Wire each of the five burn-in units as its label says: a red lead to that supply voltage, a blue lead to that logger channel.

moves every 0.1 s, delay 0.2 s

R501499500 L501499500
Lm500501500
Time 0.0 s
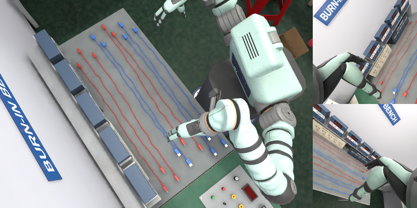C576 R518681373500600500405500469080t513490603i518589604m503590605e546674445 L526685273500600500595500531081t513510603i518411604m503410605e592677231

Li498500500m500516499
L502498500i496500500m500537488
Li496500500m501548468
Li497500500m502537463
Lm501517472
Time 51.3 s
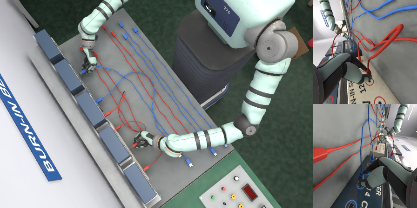C576 R420763360440564452561498421004t513528604i513552605m506538553e481724450 L482762271434564460552500414002t512470604i513450605m506462552e592722285

hold
hold
hold
R499498499501499500500 L500499500498498504500
R497498498 L498500499496497506500
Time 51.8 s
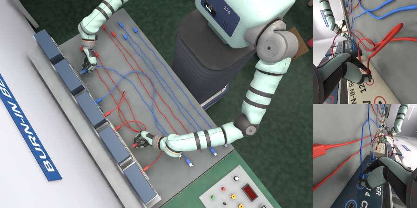C576 R420763360440564452561499421004t513528604i513552605m506538553e481724450 L482762271434564460552500414002t512470604i513450605m506462552e592722285

R497499497501499500500 L498499498497498504500t502490497i501508498
R497498497
R497498498 L499499499
R497498498 L498499499
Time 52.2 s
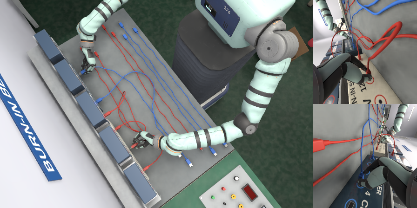C576 R419763359441565452562499422004t513528604i513552605m506538553e480723448 L481762270432558456554500416002t512470604i513450605m506462552e592724287

L497498498
L497498498
hold
hold
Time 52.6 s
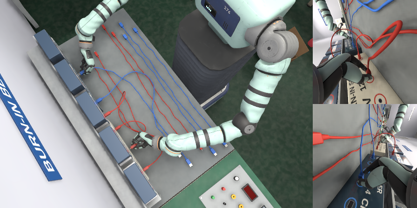C576 R418763358441565452563500422003t513529604i513552605m506538553e479722446 L480763269432558456554500416001t513470604i513450606m506462552e591724287

R498499499t500510497i502489497 L498499498t502488496i502512496m500500501
R497499498t501519492i504480492m500499501 L498499497t503479491i504521490m500501502
R496499497t502528486i505472485 L497499497t504470485i506530484
R494499497t502528486 L496499496i506530483m499500500
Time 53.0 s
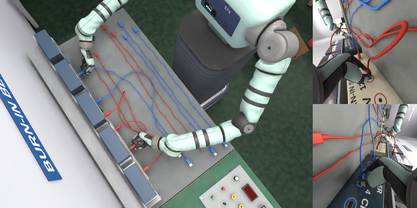C576 R417763358441565452563500422003t513529604i513552605m506538553e479722445 L480763269432558456554500416001t514470604i513450606m506462552e590724287

R493499496i506472485 L495499495t503470484
R492499496m500501499 L494500495m500499499
R492499496 L494500494
R491500495 L494500493
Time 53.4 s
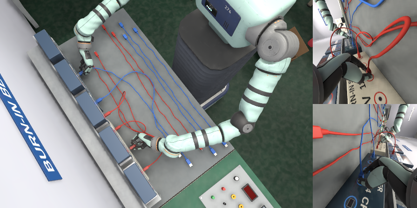C576 R416763358441565452563500422001t514530603i514551605m506537554e479722443 L479762268432558456554500416000t515469604i514451605m505462553e589724287

R490501495 L493500493
R490501495t502527486 Lt502472485
L493501494
hold
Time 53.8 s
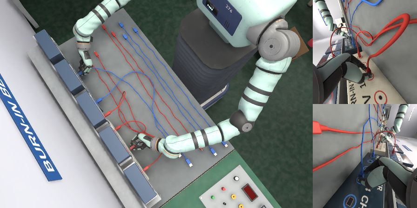C576 R415762357441565452563500422001t515531603i513552605m506538553e478721441 L479762268431558456554500416000t515468604i514450605m506462553e587723288

hold
L497501497
hold
Rt500520491i504477490 Lt500478490i504524489
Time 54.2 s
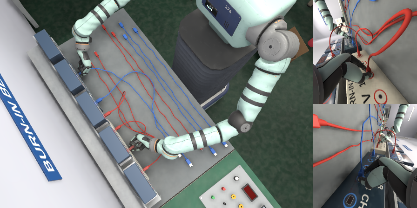C576 R414762357441565452563500422001t516532603i513552605m506538553e478721440 L478762267431558456554500416000t516468604i513450605m506462553e586723288

R497501500t500507498i501492498 L500501499t500492497i501509497
R499501501t500499500i500501500 L502501500t500501500i500499500
R500501501i499501500 Lt500501500
Rt500498500i500501500 Lt500502500i500499500
R502498502t500498500 Lt500503500i500499500
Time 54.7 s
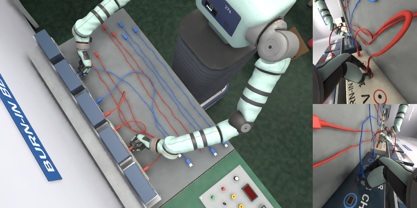C576 R414762357441565452563500422002t516531603i513553605m506538553e478721441 L478762267431558456554500416000t516468604i513449606m506462553e587723288

R504497503500501501500 Lt500507500i500496499m500500501
R509498505499502503500i500500499 Lt499507500i500495499m500499503
R513500507497503504500 Lt498506500m500501504
R515500508496504505500 Li500499500m500500505
